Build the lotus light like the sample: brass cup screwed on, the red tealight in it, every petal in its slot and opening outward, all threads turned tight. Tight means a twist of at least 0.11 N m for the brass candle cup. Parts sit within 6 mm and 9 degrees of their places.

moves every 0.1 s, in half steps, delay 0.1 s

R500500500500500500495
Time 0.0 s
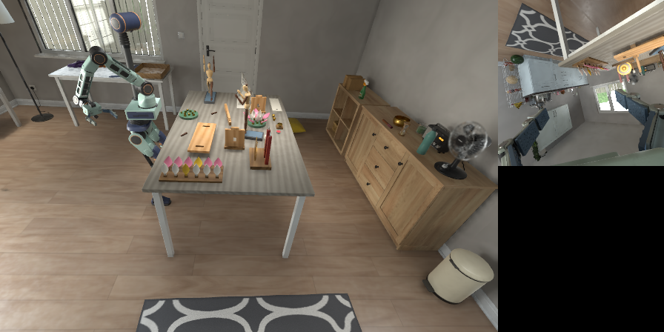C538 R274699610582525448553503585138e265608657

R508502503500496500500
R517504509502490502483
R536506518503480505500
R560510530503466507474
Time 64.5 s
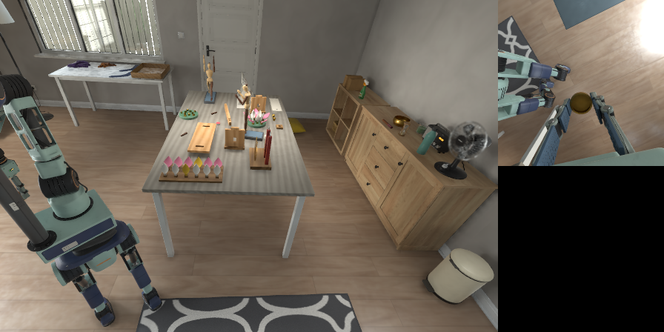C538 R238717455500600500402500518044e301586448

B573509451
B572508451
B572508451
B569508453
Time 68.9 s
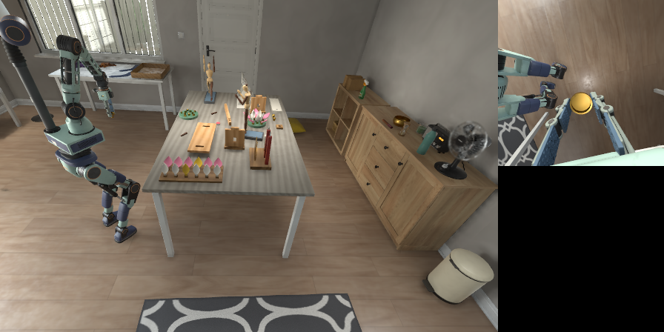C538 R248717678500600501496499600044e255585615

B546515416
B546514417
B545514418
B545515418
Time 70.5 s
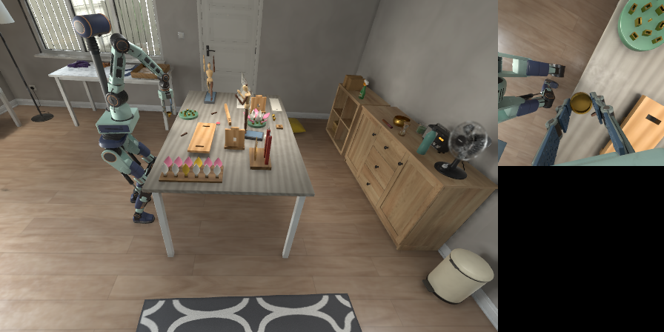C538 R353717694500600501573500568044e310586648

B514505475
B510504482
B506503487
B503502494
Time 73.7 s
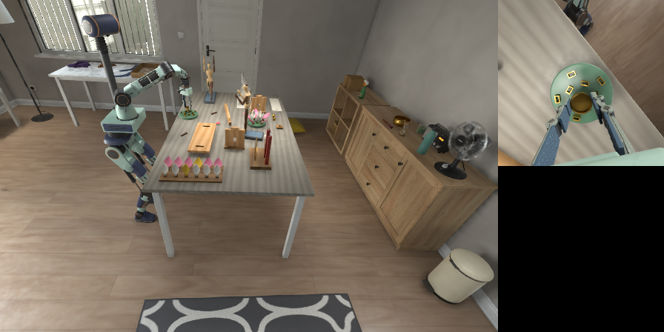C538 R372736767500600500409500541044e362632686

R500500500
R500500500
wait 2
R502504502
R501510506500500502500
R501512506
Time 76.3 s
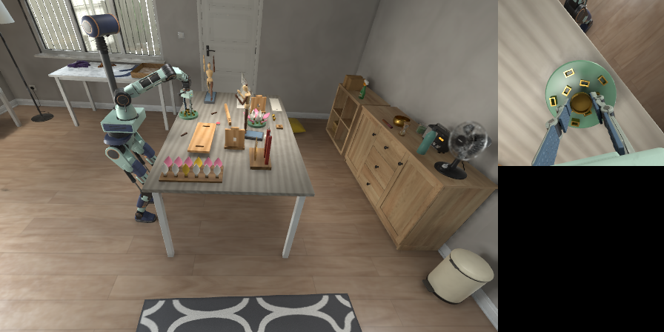C538 R373742769499600500411499545044e363637689

R498506500498606502500
R498506500500606500500e486484510
R498506500500606500500
R498506500500604502500
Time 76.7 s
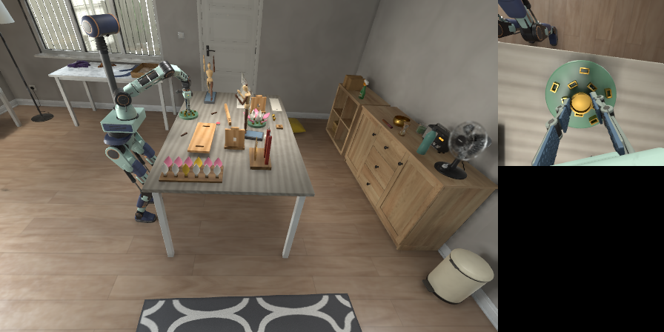C538 R373742769499600501469499595044e360633691

R498506500500606502500
R498506498498606500500
R498506498498606500500
R498506498498606500500
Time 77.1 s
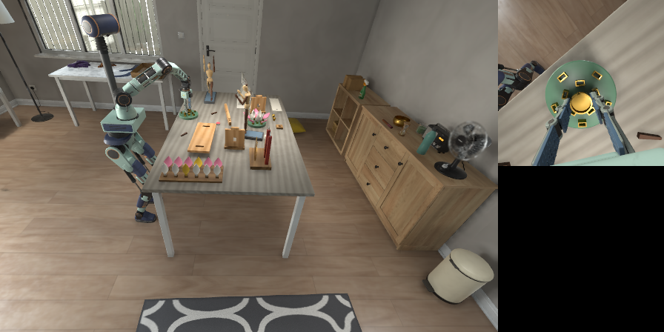C538 R373742769499600502547499589044e355628694

R498506498498604502500
R498506498500606502500
R498506498498608502500
R498506500498604502500
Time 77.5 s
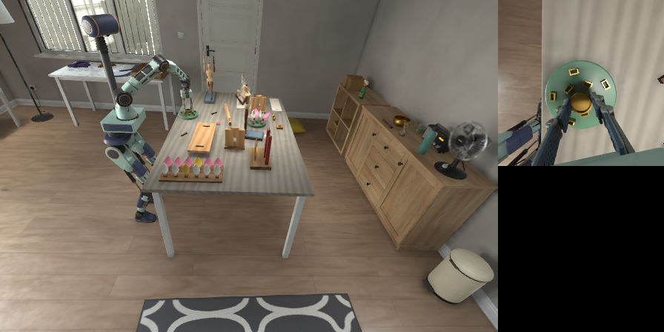C538 R373742769500600502596499528044e349624698

R498506500498604502500
R498506500500598502500
R498504500500562502500
R496504499500524502500
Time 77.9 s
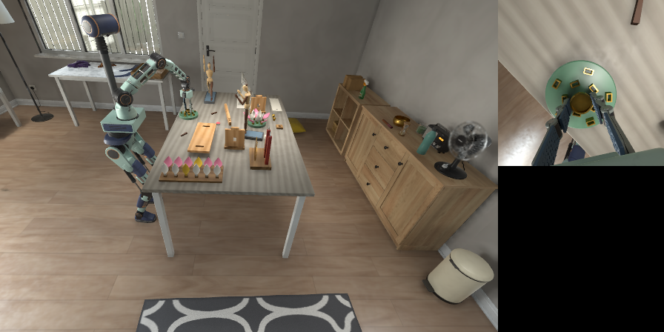C538 R373743769501600501590499457044e343622702

hold
hold
R498504500500546502500
R498504500498590502500
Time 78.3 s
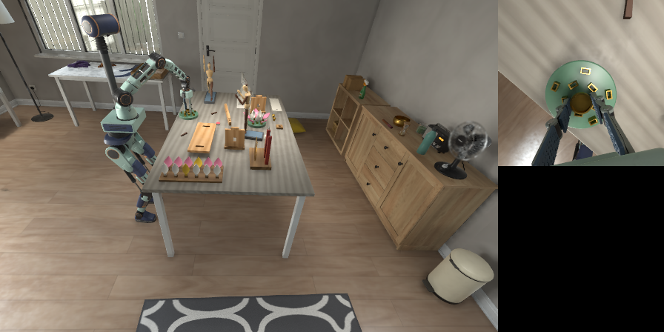C538 R373743769501600500586500449044e342622703

R498504500498606502500
R498504500500608500500
R498504500500604500500
R498504502498604500500
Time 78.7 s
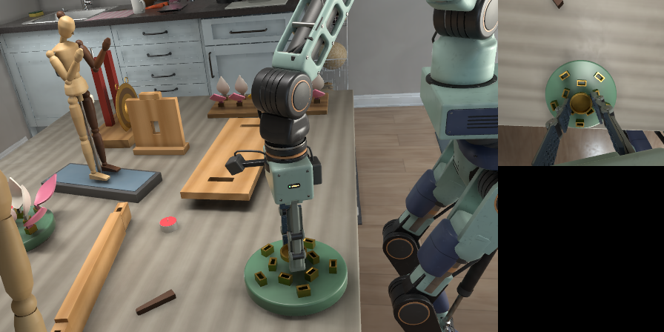C527 R506623412500600501497499600044e554501464

R502504498502608500500
R502504498502606500500
R500504498502608500500
R500504498502606500500
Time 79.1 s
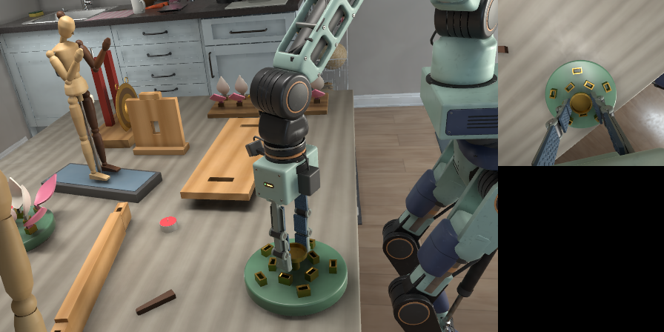C527 R506623412501600501569499572044e559502459

R500504498502606500500
R500504498502608500500
R500504498500608500500
R500504498500606500500
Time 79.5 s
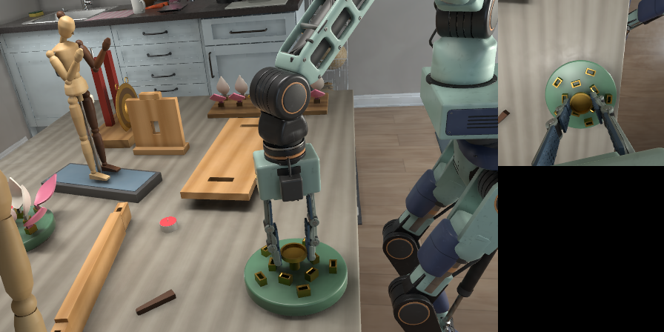C527 R506623412502600501600498500044e563503453

R500504498500606500500
R500504498500600500500
R498504498500562500500
hold
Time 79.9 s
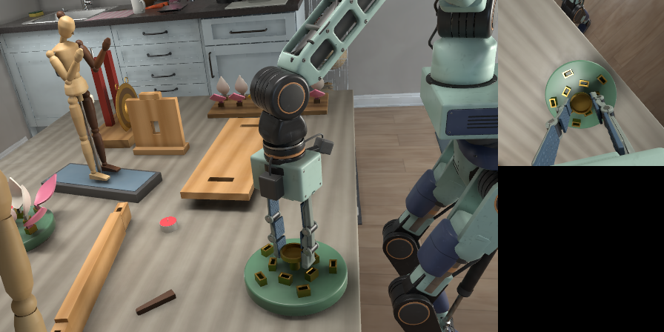C527 R506623412502600500574499433044e568504449

R498504498500504500500
hold
R498504498500500500511
hold
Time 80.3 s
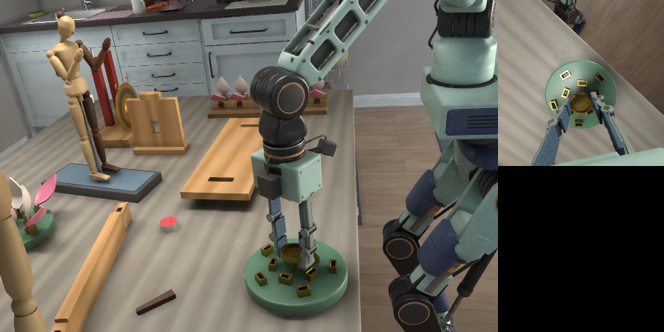C527 R506623412502600500571499430044e568505448

hold
hold
R502498500500492500500
R502500500500454500500
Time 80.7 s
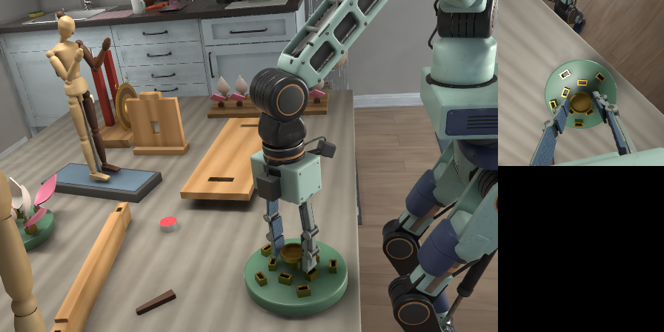C527 R506624412502600500572499430055e568505448

R500502500500412502500
R498502500500392502500
R500500500498388500500
R500500500498388498500
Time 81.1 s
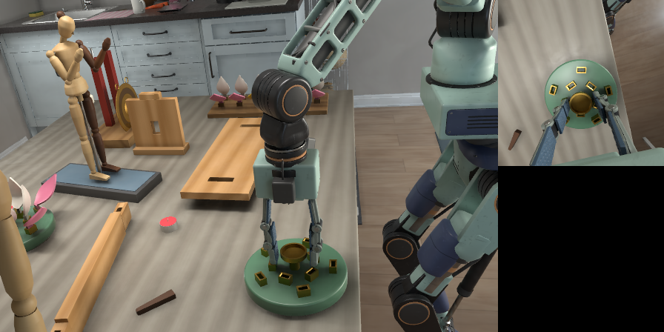C527 R506624412501600501599499489055e565503451

R500500500500388500500
R498500498500388500500
R500500500500388500500
R498500502500390500500
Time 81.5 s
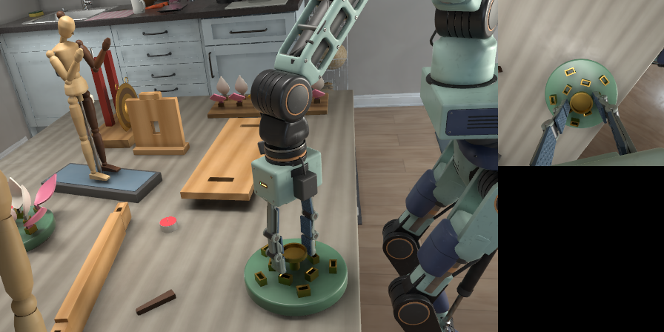C527 R505624412501600500573499568055e560502457

R500500500500388498500
R500500498500390498500
R500500500500388500500
R500500500500388500500
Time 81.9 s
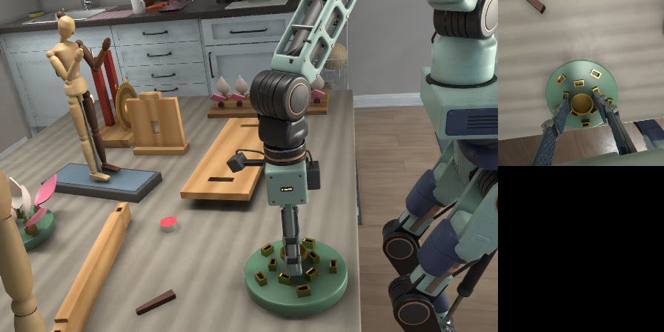C527 R505623412501600501496499600055e555502462

R500500500500390498500e470508532
R500502500500390498500
R500500500500390498500
R500500500500390500500
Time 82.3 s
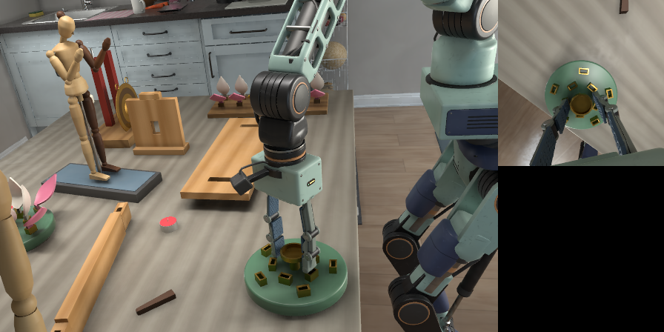C527 R505624412501600501422500563055e549503469

R500500500498388500500
R500502502500388498500
R500502502500388498500
R500500500498386498500
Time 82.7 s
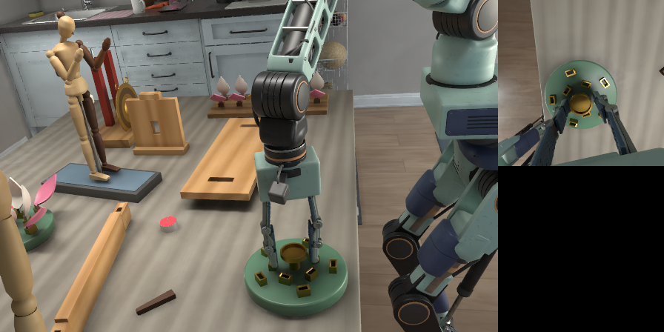C527 R505623412501600501401501483055e544506474

R502500500498388500500
R500500500500390500500
R500500500500390500500
R500502500500388500500
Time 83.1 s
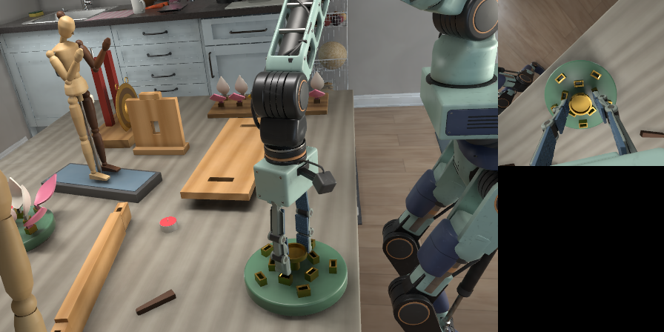C527 R505623412501600500449501414055e539509479

R500500500498388500500
R502500500500390500500
R500500502500390500500
R500502500500386498500
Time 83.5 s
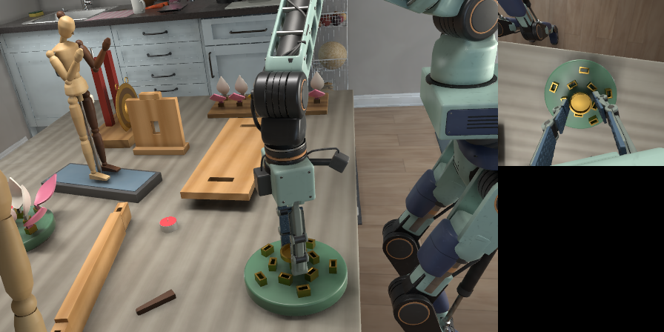C527 R505623412500600500531500405055e535513484

R500502500500396498480
R500500500500436500500
R500498500498478500500
R500500500
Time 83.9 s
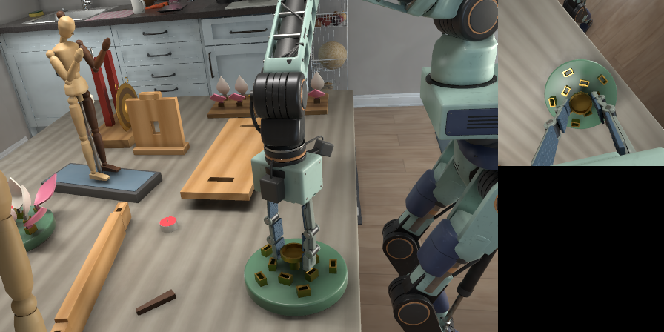C527 R505623412501600500580500440044e532517487

hold
hold
R502500500500508500500e498504502
R502500500500548500500
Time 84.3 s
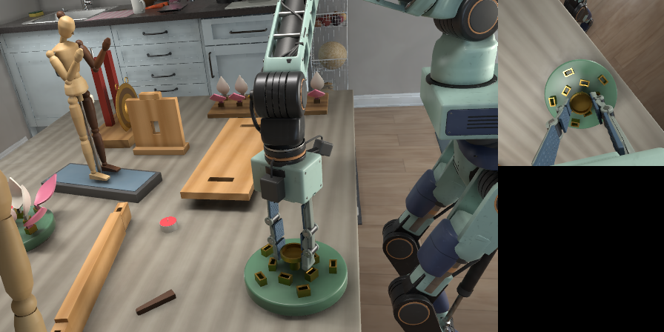C527 R505623412500600500579499439044e532517487

R502500500500590500500
R502500500500608500500
R502500498502610500500
R502500498502612500500
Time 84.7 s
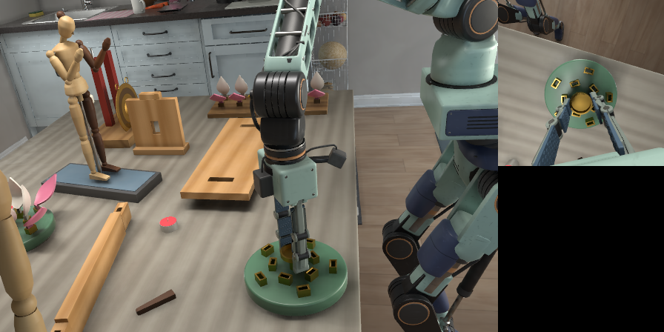C527 R505623412501600500525500403044e534514485

R502500498500612500500
R502500498502610500500
R502500498502612500500
R500500496502612500500
